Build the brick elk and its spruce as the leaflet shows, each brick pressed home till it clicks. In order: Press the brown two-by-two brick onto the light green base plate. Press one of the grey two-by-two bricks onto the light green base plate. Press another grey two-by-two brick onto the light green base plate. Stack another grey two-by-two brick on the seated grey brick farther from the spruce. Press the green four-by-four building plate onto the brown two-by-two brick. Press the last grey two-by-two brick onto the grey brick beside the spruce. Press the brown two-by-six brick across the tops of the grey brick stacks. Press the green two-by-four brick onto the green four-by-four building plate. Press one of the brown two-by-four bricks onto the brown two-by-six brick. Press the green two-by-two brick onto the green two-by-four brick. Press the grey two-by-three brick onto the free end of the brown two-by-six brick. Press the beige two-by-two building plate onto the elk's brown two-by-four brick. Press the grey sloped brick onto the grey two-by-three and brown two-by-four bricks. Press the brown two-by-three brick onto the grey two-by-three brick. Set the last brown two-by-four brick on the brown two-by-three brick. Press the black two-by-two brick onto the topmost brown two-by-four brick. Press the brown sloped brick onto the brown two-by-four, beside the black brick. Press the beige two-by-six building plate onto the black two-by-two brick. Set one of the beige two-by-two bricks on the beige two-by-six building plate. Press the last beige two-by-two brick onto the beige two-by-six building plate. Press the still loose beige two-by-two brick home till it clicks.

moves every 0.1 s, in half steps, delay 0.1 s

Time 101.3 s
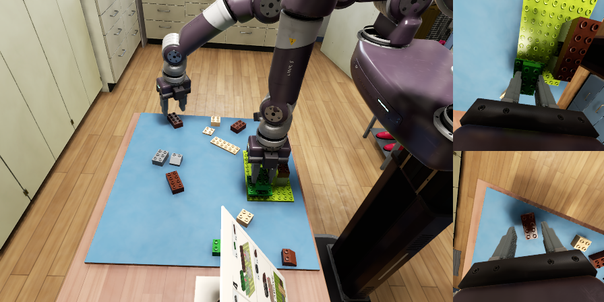C543 R468644443491599514585500552052e531550432 L533642369500600500600500502031e543515364

hold
hold
hold
R504496498
hold
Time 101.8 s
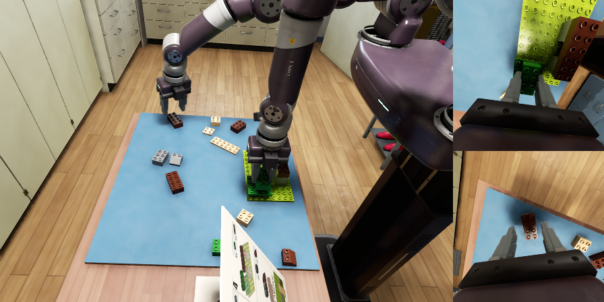C543 R468644443491599514585500552052e532549432 L533642369500600500600500502031e543515364

hold
hold
R504516498 L498502496
R506534498 L496506496
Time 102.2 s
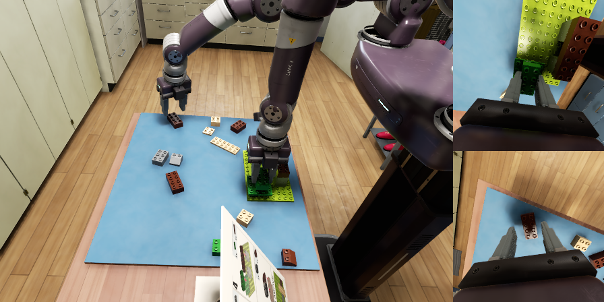C543 R468645443491599514585500552052e532551432 L533642369500600500600500502031e543515364

R506540498 L498508496
R504536498 L502506498
R504528498 L504504498
R502514498502498502460 L502504498
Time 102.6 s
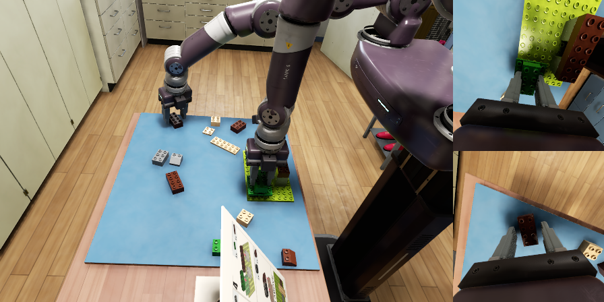C543 R468654443491599514586500552052e533561432 L532644368500600500600500502031e543517364

R504504498502498502460 L502512498
R504500498500500500460 L502518498
R502498500500500500490 L502526498
R500500500500500500490 L502530498
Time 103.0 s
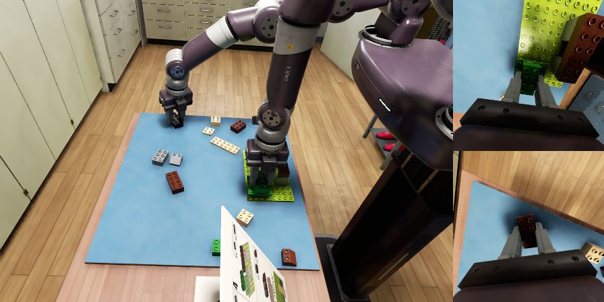C543 R469654442491598515585500553031e533562431 L532645368500600500600500502031e542518364

R498500500500500500490 L502520498
L502500498
L502498498
hold
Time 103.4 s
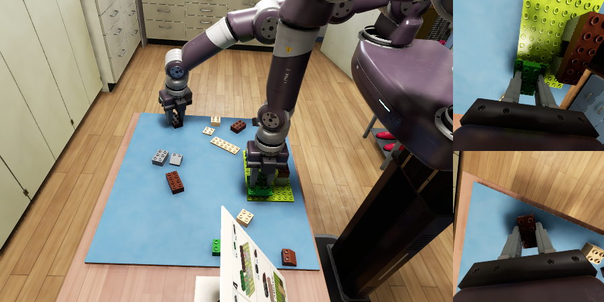C543 R468654443491598515585500552031e533562431 L532646368500600500600500501031e542519364

hold
hold
hold
R514482493500502500500 L502498500500500500510
R527466481498506500500
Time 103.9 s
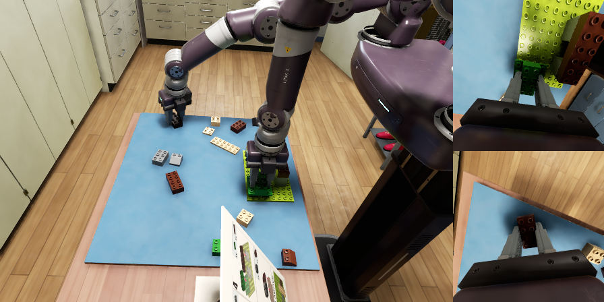C543 R469653442491598515585500552031e533558431 L532646368500600500600500501041e542519364

R554460458498510500500
R583466438498512498500 L504494498
R595470428496516496500 L502474496
R597476428496518496500 L498456490498500502511
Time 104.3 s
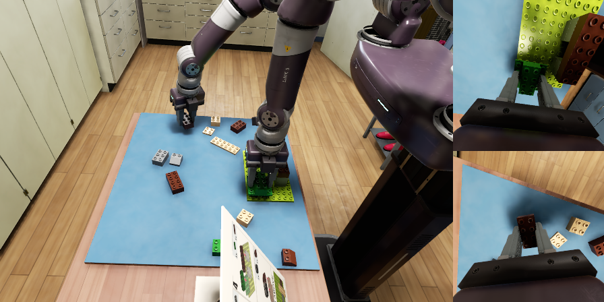C543 R484646431492599514590501544031e535537424 L532643368500600500600500502041e543516364

R597478428496518496500 L478452461494502502500
R597478428496520496500 L455458426492502504500
R596478426498522496500 L440484403488502503500
R596478426498520496500 L435510395486502501500
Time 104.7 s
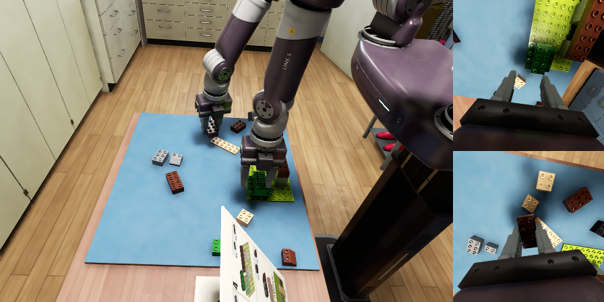C543 R502642417495599514595500532031e540527417 L526635358498600496600502500052e544510356

R597478428500520496500 L435522393486502499500
R597478430500522496500 L437524397486502499500
R597478430500520498500 L444524409488502499500
R597476430500520498500 L453520424490502500500
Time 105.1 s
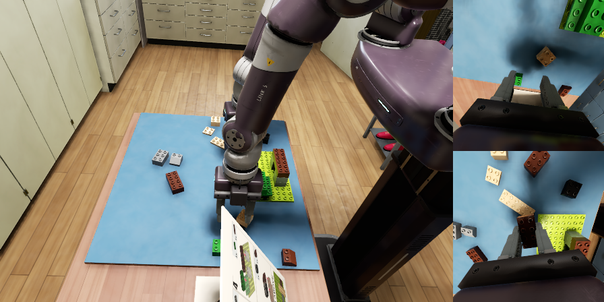C543 R525637400499599515599499515031e552516402 L510641333499599486600500498052e537519339

R597476430500518498500 L470512449492502500500
R595480432502516500500 L483504473
R587488440502514500500 L494502492
R570498451500512500500 L500500500
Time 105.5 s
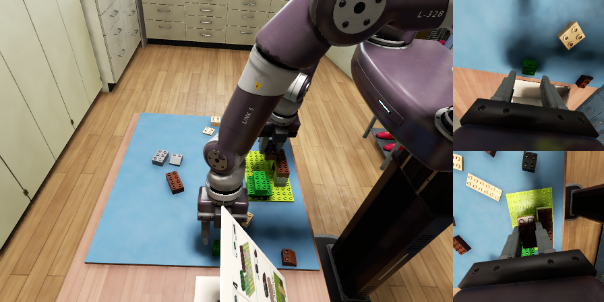C543 R542633387499599517600500504031e562511394 L506643325500599483600500498052e536522335

R543508472500508500500
R519514489
hold
hold
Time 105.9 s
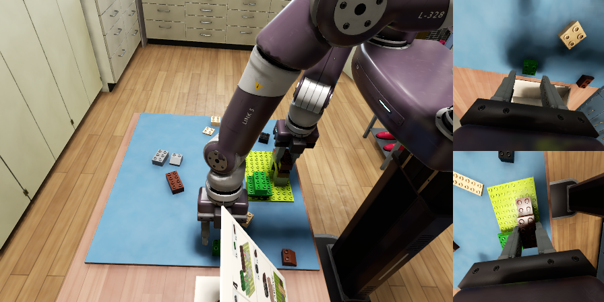C543 R550635381500598518600500500031e567512387 L505643325499599483600500498052e535523335

R502500502
hold
hold
hold
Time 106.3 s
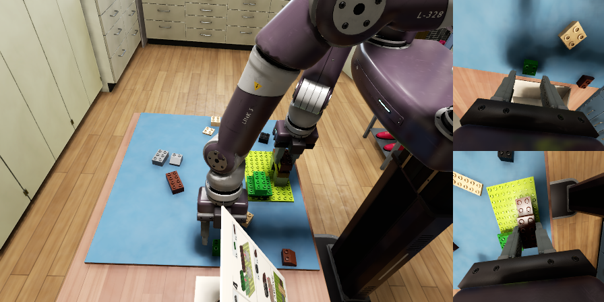C543 R550635381500598518600500500031e567513387 L505643325499599483600500498052e536523335

R500498502
L502498502
hold
hold
R502502504 L504516504500498500500
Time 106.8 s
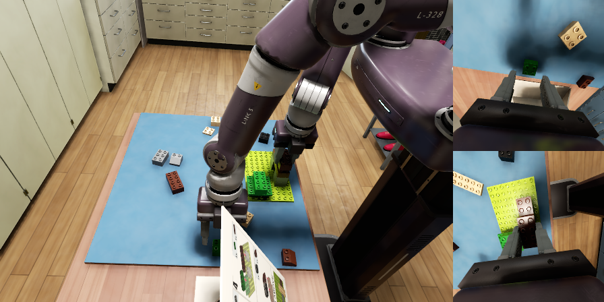C543 R549635381500598518600500500031e567512387 L505643325499599483600500498052e536523335

R504504506502498500500 L506534504500496500500
R502506504 L504540502
R502504502 L502536502
R502504500 L502526500
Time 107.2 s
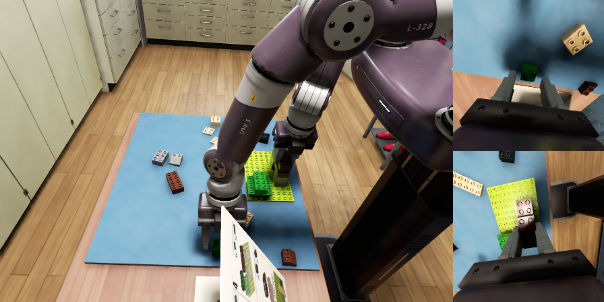C543 R550636382500598519600500500031e567514387 L506651326500599483600500500052e534530336

R502506500 L502516502498500500460
R502512502 L502506502500500502460
R502520502 L504500502500500502463
R502526502
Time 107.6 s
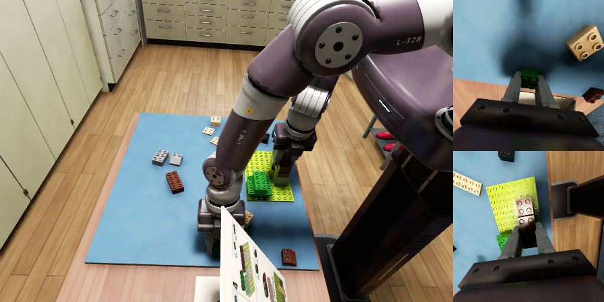C543 R550637382500598519600500501031e567514387 L506654326500598483600500499031e534533336

R502528502
R502514502
R502504502
R502502502
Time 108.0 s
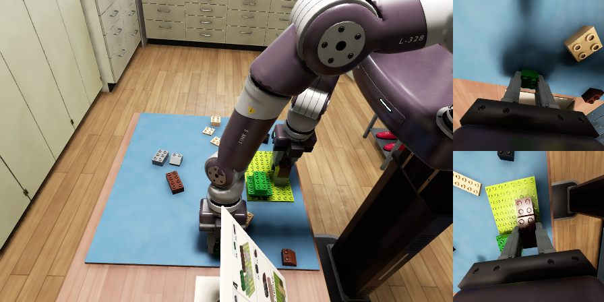C543 R550638382500598519600500501031e566515387 L506654326500598482600500500031e534533336

hold
hold
R502502502498500500510
hold
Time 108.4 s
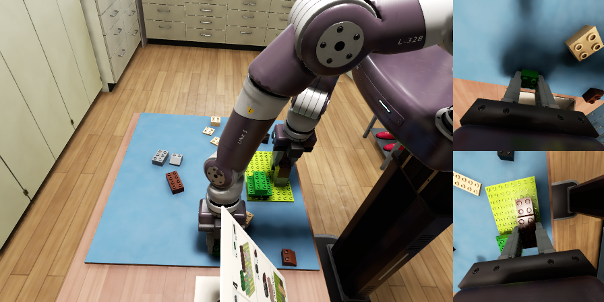C543 R549638382500598519600500500031e566515387 L506654326500598482600500499031e534533336

hold
R504498502
R504494502
R502478502
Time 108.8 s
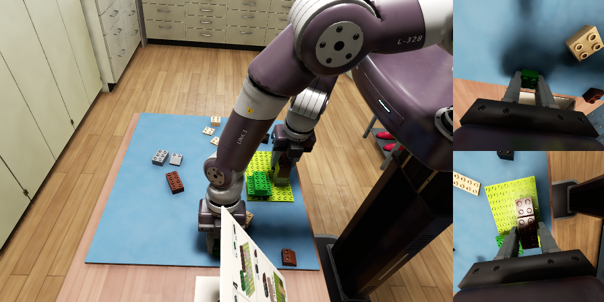C543 R550638382500598518600499500041e566515387 L506654326500598482600500499031e534532336

R498460506 L502496502
R483448525498506500500 L508480510
R466446548494512500500 L517462525
R451472570492516498500 L535452556
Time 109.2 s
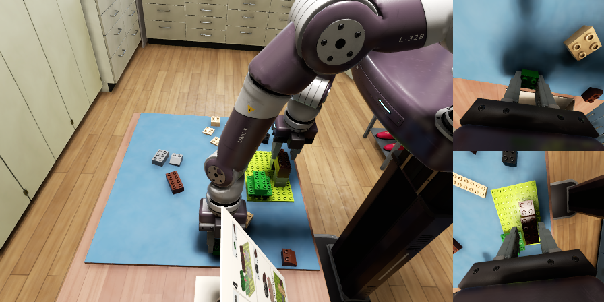C543 R547629385501599517600499497041e565506394 L507651327499598483600501499031e535528338

R440504581492518498500 L552450585500498498500
R438520585492520500500 L561452599
R436526583492520504500 L565456601502498498500
R436528581494520504500e474516537 L567458599502498498500e535454574
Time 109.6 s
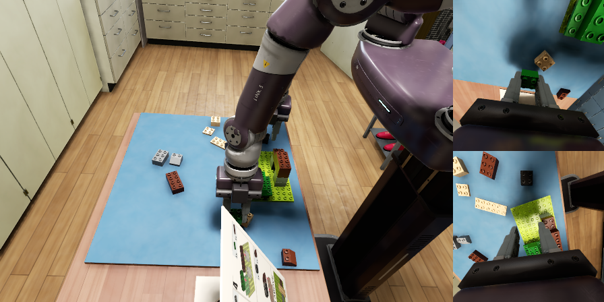C543 R534630402504600509599497483041e554508408 L518641345499598482600501500031e543517352

R436526579494520504500 L566462595
R436528581492518506500 L558480585500498498500
R436528581494516506500 L547502570500498500500
R443524573496514506500 L528514541
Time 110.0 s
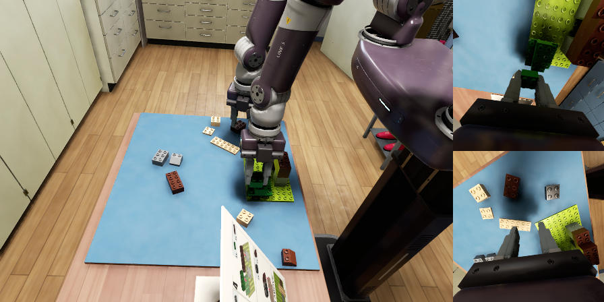C543 R520636419503600502595498470041e546515423 L530635365500598482600500501031e551512367

R453520560498512506500 L511518515
R468512539500508504500 L504512500
R483506519500504502500 L502504496
R494502506
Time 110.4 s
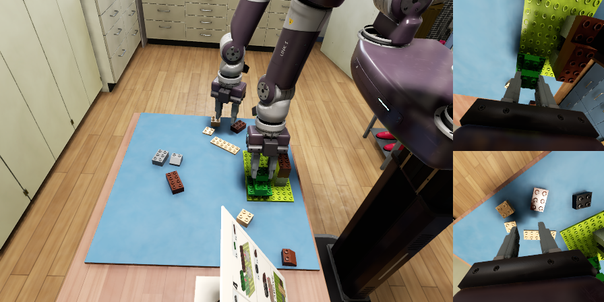C543 R511640431501600500593499463041e542520430 L532638368500598483600500501031e551514368

hold
hold
hold
hold
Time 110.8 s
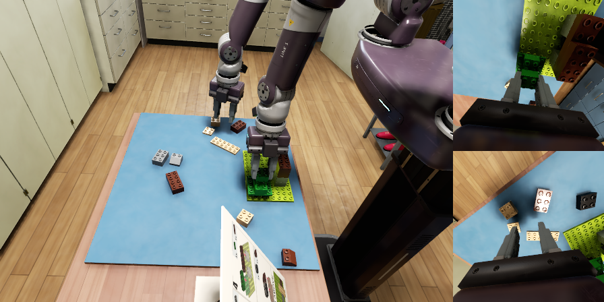C543 R510640431500600500593500462041e542520430 L532638368500598483600500501031e551514368

hold
hold
R502498496 L502500496
hold
hold
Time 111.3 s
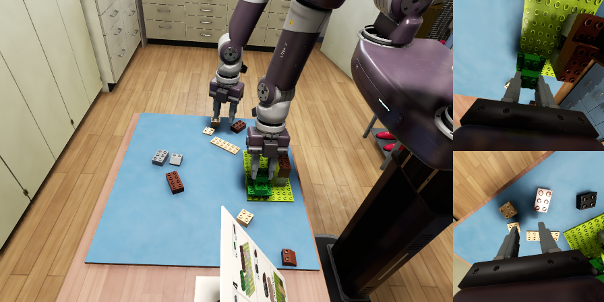C543 R510640431500600500593500462041e542520430 L532638368500598483600500501031e551514368

hold
L502500500
L502504502500502500500
L502506502
L502504500
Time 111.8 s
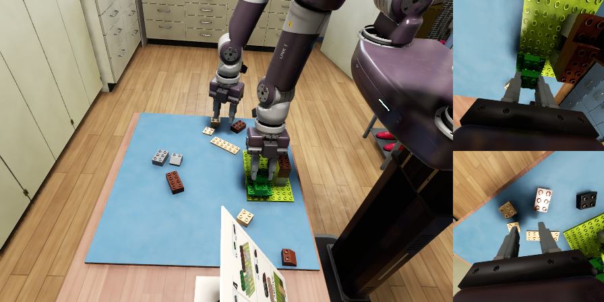C543 R510640431500600500593500462041e542520430 L532639368500598482600500501031e550515368

L502504498
L502506498
L502510500
L502514500
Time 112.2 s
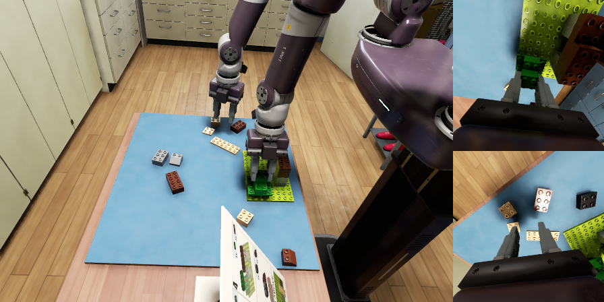C543 R510640431500600500593500462041e542520430 L532640368500598482600500500031e550516369

L502520500
L502522500
L502516498
L502510498
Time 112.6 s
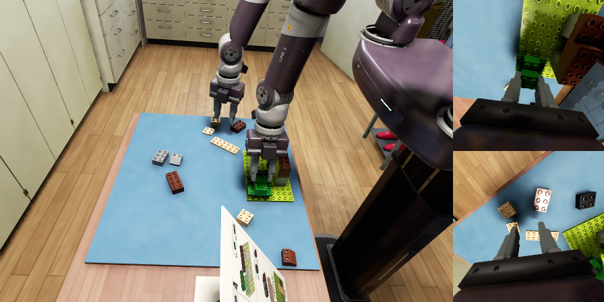C543 R511641431500600500593500462041e542521430 L532640368500598482600500501031e550516369

L502508498
hold
hold
L504502498
L504496498
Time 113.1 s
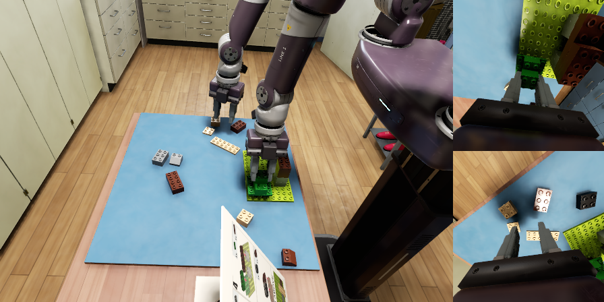C543 R510640431500600500593500462041e542521430 L532640368500598482600500501031e550516369

hold
hold
L504500500
L502502500
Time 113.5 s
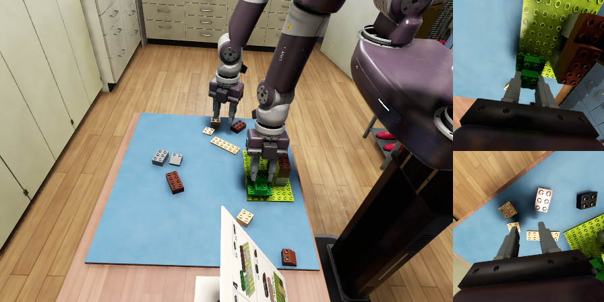C543 R510640431500600500593500462041e542520430 L533640368500598483600500501031e550516368

L502510498
L502514498
L502516498
L502516498
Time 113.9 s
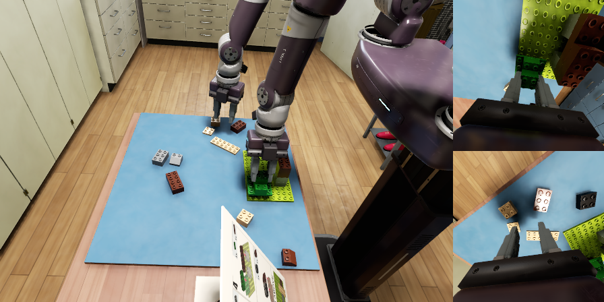C543 R510640431500600500593500462041e542520430 L533641368500598482600500501031e550517369

L502510498500500498500
L502502498
L502500498
hold
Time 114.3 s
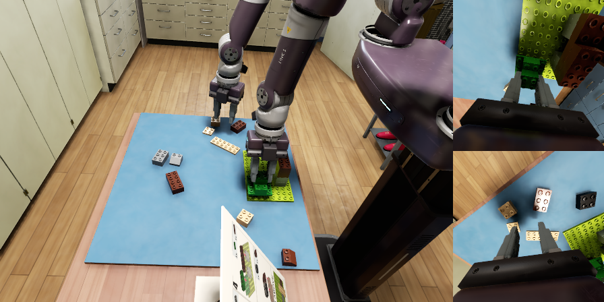C543 R510641431500600500593500462041e542521430 L533641368500598482600500501031e550517369

hold
hold
L504500498500500500510
hold
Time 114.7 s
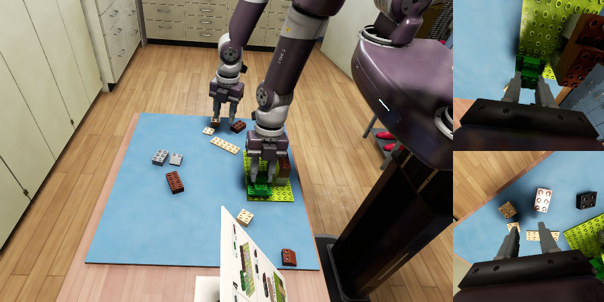C543 R510640431500600500593500462041e542520430 L533641368500598482600500501031e550517369

L502500498
hold
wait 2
L502496500
L502476500
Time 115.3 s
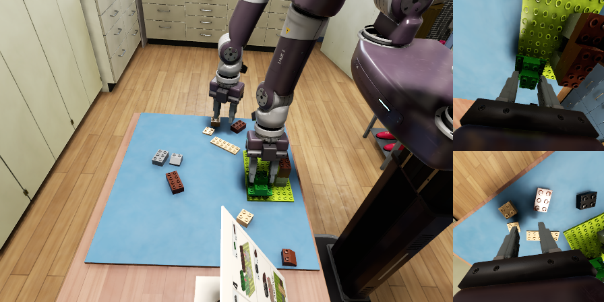C543 R510640431500600500593500462041e542520430 L533641368501598482600500501041e550517369

L496454502502506502500
L469442511504528502500
L439444521506550502527
L421466530506560502500
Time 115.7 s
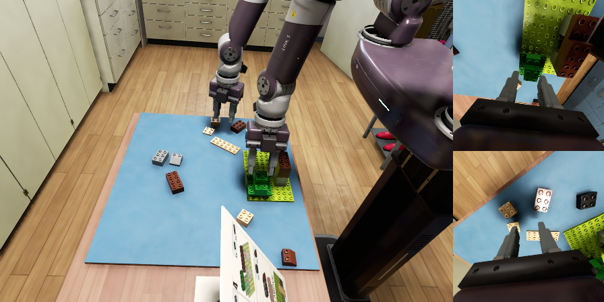C543 R510640431500600500593500462041e542520430 L528631370497599485599501486043e551508367

L414492534506562504500
L414506534504562508500
L416510532502562510500
L421510530502562510500
